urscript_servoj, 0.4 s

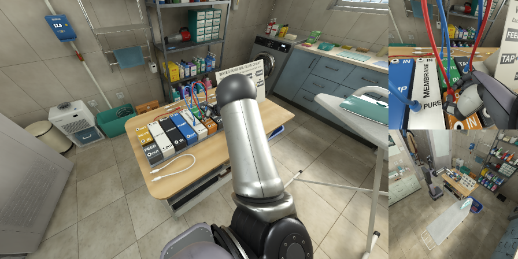R joints 124 15 -29 84 -92 34 132, 586 -350 853, 20 53 -82, 79 -58 -18, 4, tips 15 26 90, 15 48 92, 6 37 54, -8 35 48. Torso joints 702. Base. Head -28 48. Camera 121 -39 1373, 59 -32 -74, -47 -88 0
servoj([2.1709, 0.2597, -0.4984, 1.4605, -1.6055, 0.5889, 2.2990])
rq_move(243)
set_thumb([0.015, 0.026, 0.090])
set_index([0.015, 0.048, 0.092])
set_middle([0.006, 0.037, 0.054])
set_ring([-0.008, 0.035, 0.048])
set_torso([0.702])
set_base([0.000, 0.000, 0.0000])
set_head([-0.4938, 0.8364])

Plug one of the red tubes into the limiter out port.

servoj([2.2709, 0.2912, -0.4803, 1.5288, -1.5076, 0.5896, 2.2269])
rq_move(255)
set_thumb([0.016, 0.038, 0.085])
set_index([0.017, 0.036, 0.085])
set_ring([-0.008, 0.036, 0.047])
set_base([0.000, 0.000, 0.0001])
set_head([-0.4921, 0.8360])
